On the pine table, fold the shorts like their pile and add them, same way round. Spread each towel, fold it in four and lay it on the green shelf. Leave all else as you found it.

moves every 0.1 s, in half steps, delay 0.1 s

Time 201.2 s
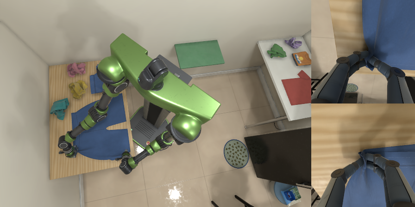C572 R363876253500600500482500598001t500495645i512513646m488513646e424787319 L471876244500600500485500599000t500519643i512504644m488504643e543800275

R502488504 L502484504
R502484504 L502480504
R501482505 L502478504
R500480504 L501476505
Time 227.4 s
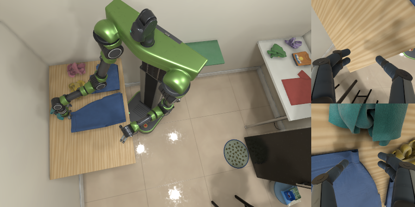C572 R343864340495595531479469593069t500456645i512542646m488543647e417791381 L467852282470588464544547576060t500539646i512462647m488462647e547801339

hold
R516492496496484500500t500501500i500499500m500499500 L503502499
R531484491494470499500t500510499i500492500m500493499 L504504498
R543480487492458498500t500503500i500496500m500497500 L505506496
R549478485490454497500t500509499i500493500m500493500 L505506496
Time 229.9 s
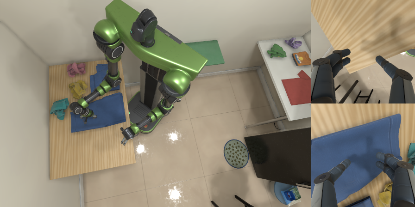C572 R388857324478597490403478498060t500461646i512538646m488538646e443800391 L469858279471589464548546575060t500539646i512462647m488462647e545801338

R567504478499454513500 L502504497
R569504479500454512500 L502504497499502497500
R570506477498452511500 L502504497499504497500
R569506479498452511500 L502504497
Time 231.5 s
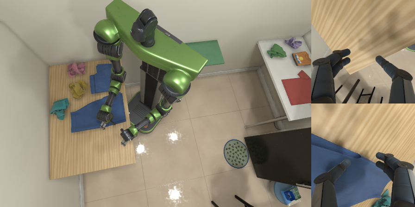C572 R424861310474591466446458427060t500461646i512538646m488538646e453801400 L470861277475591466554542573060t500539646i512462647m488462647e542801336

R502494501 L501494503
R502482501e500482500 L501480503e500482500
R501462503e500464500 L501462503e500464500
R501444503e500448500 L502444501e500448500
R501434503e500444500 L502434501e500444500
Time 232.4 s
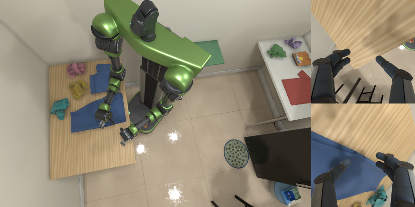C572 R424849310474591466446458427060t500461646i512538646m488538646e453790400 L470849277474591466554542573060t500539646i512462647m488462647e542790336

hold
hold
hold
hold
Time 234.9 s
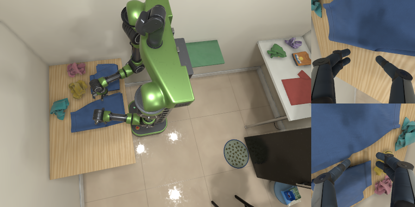C572 R407845370458591493411458483060t500461646i512538646m488538646e488785416 L417845314459591493589542517060t500539646i512462647m488462647e511785308

hold
R500502500 L500502500
R498512498501500494500 L496512501501500494500
R492526493501500487500 L490526502501500487500
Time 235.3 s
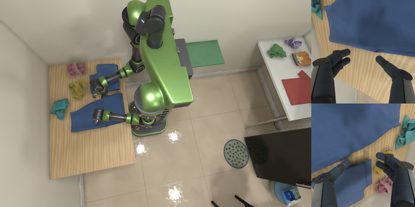C572 R407845370458591493411458484060t500461646i512538646m488538646e488785416 L417845315458591493589542516060t500539646i512462647m488462647e511785308

R488538490502500481500 L486538501504500481500
R485548489503500477500 L484548501503500477500
R485552489505500474500 L482552502505500474500
R487556488504498473500 L484556503505500474500
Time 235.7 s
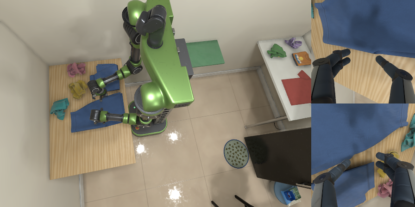C572 R405850369466594494408466484060t500461646i512538646m488538646e482784413 L415850315466594494593534517060t500539646i512462647m488462647e503785309

R489558488504498473500 L486558503504498473500
R489558486504498471500 L488558502504498471500
R491558486506500468500 L488558502506500468500
R491558486506500468500 L488558502506500468500
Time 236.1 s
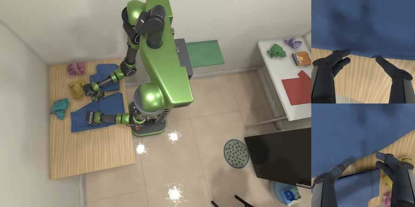C572 R404859367479598496404479482060t500461646i512538646m488538646e471782407 L413859315479598496596521518060t500539646i512462647m488462647e491783309

R494558491506500472500 L490558502506500472500
R497554495504500479500 L494554499504500479500
R502550498503500485500 L500550500503500487500
R504544499 L504544501
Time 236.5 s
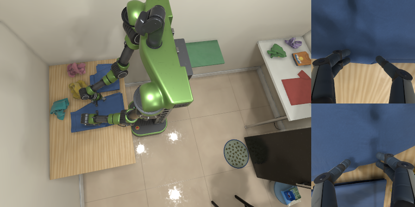C572 R402870365497600499402497482060t500461646i512538646m488538646e456777399 L411870316497600499598503518060t500539646i512462647m488462647e475778310

R504530501 L506530501
hold
hold
hold
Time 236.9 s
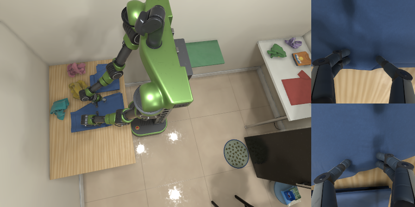C572 R402875365500600500402500482060t500461646i512538646m488538646e449773396 L411875316500600500598500518060t500539646i512462646m488462647e469776310

hold
Rt500504500i500496501m500496501 Lt500496500i500504500m500504500
Rt500505499i500495500m500495500 Lt500495500i500505500m500505500
Rt500505500 Lm500505500
Rt500505500i500495500m500495500 Lt500495500i500505500m500505500
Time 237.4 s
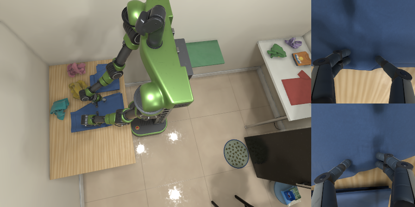C572 R402875365500600500402500482056t500463646i512537647m488536647e449773396 L411875316499600500598500518057t500537646i512463647m488463647e469776310

R505502503500500500500t500505500i500495500m500495500 Lt500495500i500505500m500505500
Rt500505500m500495500 Lt500495500i500505500m500505500
Rt500505500i500495500m500495500 Lt500495500i500505500m500505500
R504502501t500505500i500495500m500495500 Lt500494500i500505500m500505500
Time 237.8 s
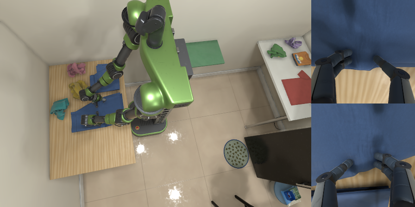C572 R402875365500600500402500482049t500467646i512533646m488532647e449773396 L411875316499600500598500518049t500533646i512467647m488467647e469776310

Rt500505500i500495500m500495500 Li500505500m500505500
Rt500505500i500495500m500495500 Lt500494500i500505500m500506500
Rt500505500i500495500m500495500 Lt500494500i500505500
Rt500505500i500495500m500495500 Lt500494500i500505500m500506500
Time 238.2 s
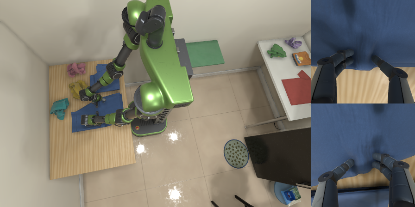C572 R402875365500600500402500482041t500471646i512529647m488528647e449773396 L411875316500600500598500518041t500528646i512471647m488470647e469776310

Rt500506500i500495500m500495500 Lt500494500i500505500m500506500
Rt500506500i500495500m500495500 Lt500494500i500505500m500506500
Rt500506500i500495500m500495500 Lt500493500i500506500m500506500
Rt500506500i500495500m500495500 Lt500493500i500506500m500506500
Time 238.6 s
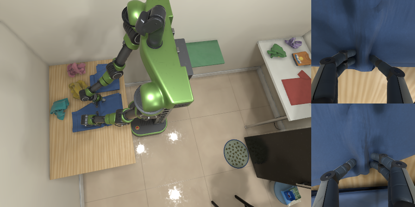C572 R402875365500600500402500482032t500475646i512525647m488523647e449773396 L411875316500600500598500518031t500523646i512475647m488474647e469776310

Rt500506500i500495500m500495500 Lt500493499i500506499m500507499
Rt500506500i500495500m500495500 Lt500493499i500506499m500507499
Rt500506500i500495500m500494500 Lt500493499i500506499m500507499
Rt500507499i500495500m500494500 Li500505500
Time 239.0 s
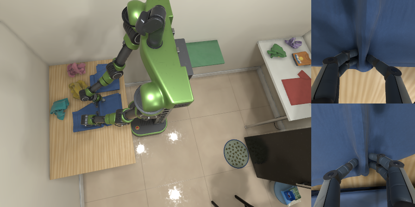C572 R402875365500600500402500482022t500480646i512521647m488519647e449773396 L411875316500600500598500518020t500517646i512481647m488479647e469776310

Rt500507499i500495500m500494500 Li500505500m500506500
Rt500501499i500495500m500494499 Lt500500499i500505500m500506500
Ri500494500m500493500 Li500506500m500506500
Rm500493499 Li500506500m500507499
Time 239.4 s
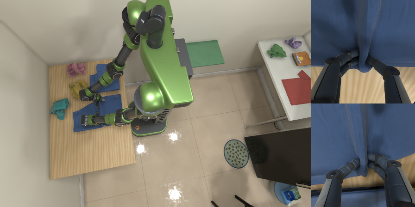C572 R402875365500600500402500482014t500485646i512517647m488515647e449773396 L411875316500600500598500518014t500514646i512483647m488482647e469776310

R507504503i500494500 Li500506499m500507499
Ri500494499m500493499 L506504501t500500501i500507499m500507499
Rt500501500i500493499m500493499 Lt500499500i500507499m500507499
Ri500493499 Lt500499500m500507499
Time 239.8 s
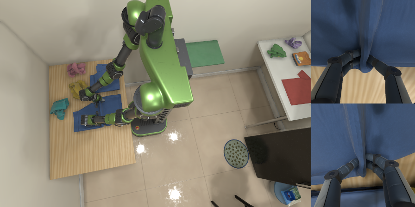C572 R402875365500600500402500482012t500482646i512513647m488511647e449773396 L411875316499600500598501518012t500516646i512488647m488487647e469776310

Rm500498499 Li500502499m500507499
Rt500507498i500495498m500494498 Lm500505499
Rt500519492i500486493m500485493 Lt500487495i500511496m500511495
Rt500529484i500477488m500476487 Lt500476488i500520491m500519490
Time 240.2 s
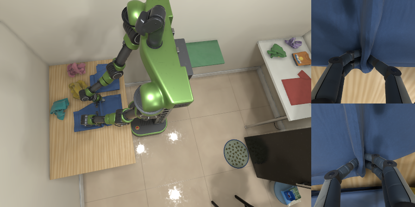C572 R402875365500600500402500482011t500482646i512510647m488509647e449773396 L411875316499600500598501518010t500517646i512489647m488490648e469776310

Rt500531482i500476487m500475486 Lt500468481i500526486m500526485
Lt500470482i500524487m500524487
Lt500471483
hold
hold
Lm500522488
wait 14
R502504502 L504504499
hold
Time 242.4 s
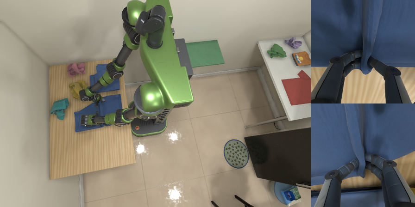C572 R402875365500600500402500482005t500485644i512508645m488506646e449773396 L411875316500600500598500518003t500513644i512493645m488493645e469776310

hold
hold
hold
R504496501 L504496501
R504486501 L504486501
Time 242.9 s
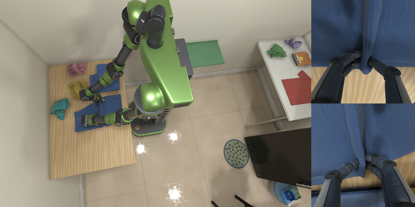C572 R402875365500600500402500482005t500485644i512507645m488506646e449773396 L411875316500600500598500518003t500513644i512493645m488493645e468775310

R504478501500500502500 L504478501498500500500
R502470502499500504500 L502470500498500502500
R502464502499500506500 L502466500497500507500
R505462503498500509500 L504462501498500509500
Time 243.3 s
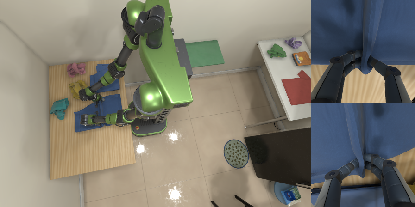C572 R402872365499600500402499482004t500485644i512507645m488506646e452775397 L411872316499600500598501518003t500513644i512493646m488493645e471777310

R504462501499500513500 L504462501497500513500
R504462501497500517500 L504462501497500515500
R504462501498500519500 L504462501497500517500
R504462501496500519500 L504462501498500519500
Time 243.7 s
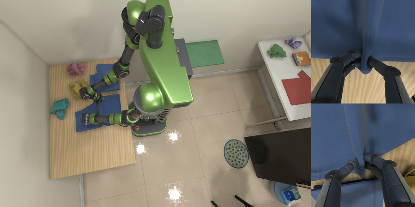C572 R402866365492600499402492482004t500485644i512507645m488506646e460778401 L411866316492600498598508518003t500513644i512493646m488493645e479780310

R504462501496500519500 L504462501496500519500
R504464501495500517500 L504464499496500519500
R504466501497500517500 L504466499495502517500
R502472502497500515500 L504470501497502515500
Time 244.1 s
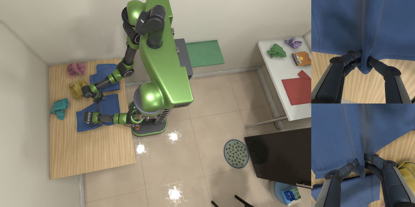C572 R403861365483598497403483482004t500485644i512507645m488506646e468781405 L412861316483599497597517518003t500513644i512492646m488493646e488782310

R502480502 L502480502498500511500
L502490502499500506500
hold
hold
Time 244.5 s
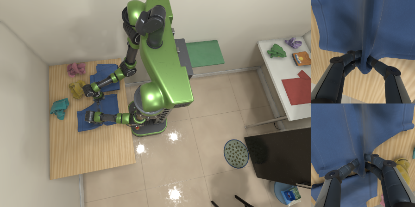C572 R403857365477597495405476482004t500486644i512507645m488506646e472783407 L412858316476597496595524518003t500513644i512492646m488493646e493783309

L502498500
hold
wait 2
R502498502
R503498504
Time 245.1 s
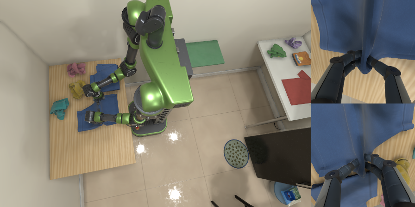C572 R403857365477597495405476482004t500486644i512507645m488506646e472783407 L412857316476597496595524517003t500513644i512492646m488493646e493783309

hold
hold
hold
R504480501499500513500 L502480500498500511500
R504460501497500523500 L504460501496500521500
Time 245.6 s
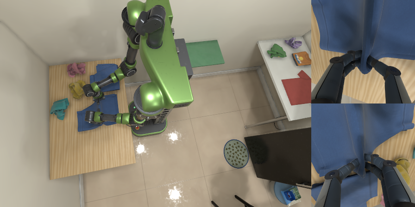C572 R403857365477597495404476482004t500486644i512507645m488506646e473783407 L412857316476597496595524517003t500513644i512492646m488493646e493783309

R506442501494500532500 L506442501494500532500
R509432502493502536500 L509432502493500536500
R509424502492500540500 L508424500492500540500t500472484
R506420501493500542500 L506420501493500542500
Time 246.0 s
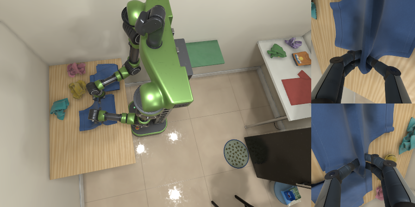C572 R403850365463593493409463483004t500486644i512507645m488507646e481784411 L412850316463593493591537517003t500513644i512492646m488492646e502784309

R504418501494500538500 L504418501492500540500m500523487
R502416502493500534500t500528484 L504416501493500536500
R502414502494500532500 L504414499494500532500
R504412501494500530500 L504412501494500530500
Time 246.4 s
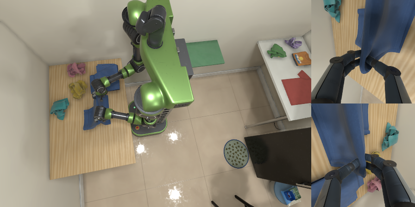C572 R403836365443581489420442485004t500486644i512507646m488507646e491785417 L412836316442581489580559515003t500512643i512492646m488492646e514785308

R504412501494500530500 L504412499494500528500
R504412501494500528500 L504412501496500527500
R504414501495500526500 L504414501495500526500m500524487
R504416501497500523500 L504416501497500523500
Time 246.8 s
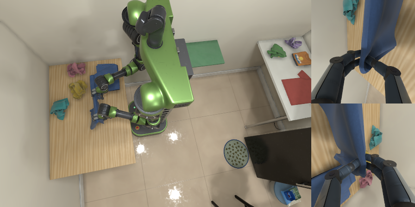C572 R403823365432572487429431487004t500486643i512508646m488507646e496784422 L412823316432572487571569513003t500512643i512491647m488492646e521784306

R504420501496500521500 L504420499496500521500
R502424502498500519500 L502422500496500519500t500474485
R502428502498500519500 L502428502495500517500
R502436502497500517500 L502434502497500517500
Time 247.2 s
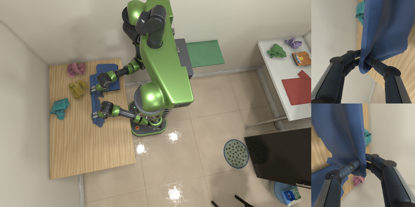C572 R403809365423563486438422488004t500487643i512508646m488507647e499784424 L412809316423562486561578511003t500511643i512491647m488491647e525783305

R504454501 L504454499
L504474499
L504490499498500502500
hold
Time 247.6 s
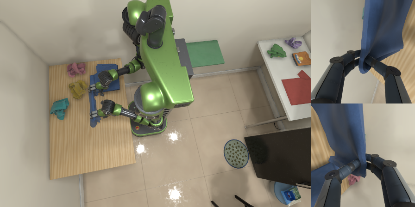C572 R403802365420558485443418489004t500487643i512508646m488507647e499784425 L412802316420558486557582511003t500511642i512491647m488491647e526783305

hold
hold
L502498502
R502498502
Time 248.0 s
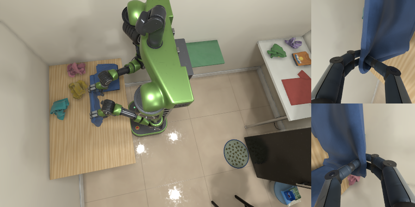C572 R403802365420558485443418489004t500487643i512508646m488507647e499784425 L412801316420558485557582510003t500511642i512491647m488491647e526783305

hold
hold
hold
hold
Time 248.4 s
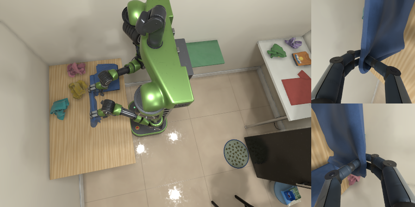C572 R403802365420558485443418489004t500487643i512508646m488507647e499784425 L412801316420558485557582510003t500511642i512491647m488491647e526783305

hold
hold
hold
hold
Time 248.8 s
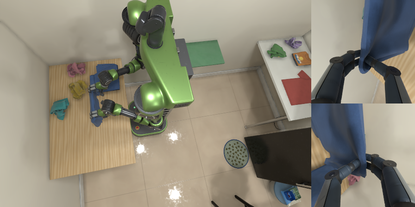C572 R403802365420558485443418489004t500487643i512508646m488507647e499784425 L412801316420558485557582510003t500511642i512491647m488491647e526783305

hold
hold
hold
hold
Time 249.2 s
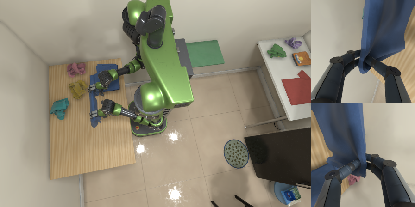C572 R403802365420558485443418489004t500487643i512508646m488507647e499784425 L412801316420558485557582510003t500511642i512491647m488491647e526783305

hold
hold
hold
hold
